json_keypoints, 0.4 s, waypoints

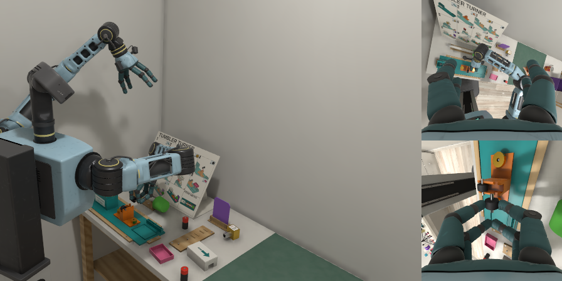R 416 -88 889, -48 15 -86, 82 -26 -51, 18, tips 19 -16 131, 19 17 131, -19 6 127, -19 -6 127. L 455 -68 1367, 35 -35 -87, -7 -93 35, 112, tips 19 66 131, 19 -66 131, -19 -66 131, -19 66 131. Base. Camera -723 -929 1697, 85 39 -35, 44 -90 7
{"right": {"points": [474.2, -105.8, 992.3, 400.7, -83.4, 898.3, 431.5, -93.2, 879.3], "thumb": [18.6, -16.3, 130.6], "index": [18.6, 17.4, 130.7], "middle": [-18.6, 6.3, 127.0], "ring": [-18.6, -6.4, 126.9]}, "left": {"points": [412.7, -25.0, 1471.4, 450.5, -128.9, 1390.8, 459.3, -6.1, 1344.0], "thumb": [18.6, 66.1, 131.0], "index": [18.6, -66.1, 131.0], "middle": [-18.6, -66.1, 131.0], "ring": [-18.6, 66.1, 131.0]}, "base": [0.0, 0.0, 0.000]}

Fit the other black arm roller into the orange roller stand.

{"right": {"points": [470.3, -87.8, 981.3, 402.0, -65.9, 884.4, 420.8, -71.9, 872.5], "thumb": [18.6, -6.1, 127.2], "index": [18.6, 1.2, 124.1], "middle": [-18.6, 1.8, 125.0], "ring": [-18.6, -1.9, 125.0]}, "left": {"points": [412.7, -25.0, 1471.4, 450.4, -129.0, 1390.9, 459.2, -6.3, 1344.0]}, "base": [0.1, 0.1, 0.001]}
